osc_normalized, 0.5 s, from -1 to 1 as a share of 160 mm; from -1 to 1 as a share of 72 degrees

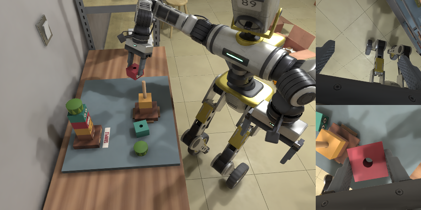R 402 -278 183, 35 5 -94, 13 -99 0, 52. L 385 285 231, 0 0 -100, 0 -100 0, 110. Camera 812 348 742, -44 -53 -73, -75 66 -2

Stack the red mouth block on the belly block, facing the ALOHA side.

[0.139, 0.460, 0.376, 0.002, -0.005, 0.397, 0.23, 0.000, 0.000, 0.000, 0.000, 0.000, 0.000, -1.00]
